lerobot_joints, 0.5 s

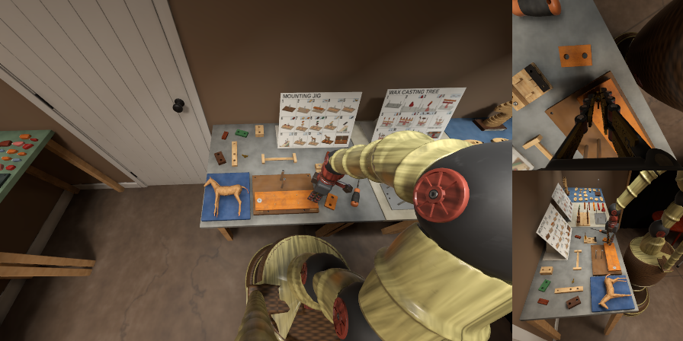R joints 13 -15 35 126 -1 34 -75, 347 -75 73, 0 -1 -100, -89 46 0, 12. Torso joints 175. Base. Head 0 58. Camera 42 191 802, 52 0 -85, 0 -100 0
{"j1.pos": 13.3, "j2.pos": -15.2, "j3.pos": 34.9, "j4.pos": 125.9, "j5.pos": -0.6, "j6.pos": 34.4, "j7.pos": -75.5, "grip.pos": 9, "t1.pos": 175.3, "forward.pos": 0.0, "left.pos": 0.0, "turn_left.pos": 0.0, "pan.pos": -0.2, "tilt.pos": 58.4}

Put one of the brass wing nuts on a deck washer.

{"j1.pos": 13.4, "j2.pos": -15.2, "j3.pos": 35.1, "j4.pos": 125.8, "j5.pos": -0.6, "j6.pos": 34.0, "j7.pos": -25.3, "grip.pos": 6, "t1.pos": 175.2, "forward.pos": 0.0, "left.pos": 0.1, "turn_left.pos": 0.0, "pan.pos": -0.2, "tilt.pos": 58.4}
